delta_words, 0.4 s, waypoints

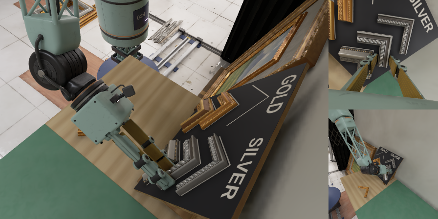R 42 517 144, 70 49 -51, -13 -61 -78, 49. Base. Camera 687, 7 85 53, 100 -8 0

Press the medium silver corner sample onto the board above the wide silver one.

R left 34 up 22 away 25 tipnear 1 cw 2 tipleft 3 close 3 B500500500
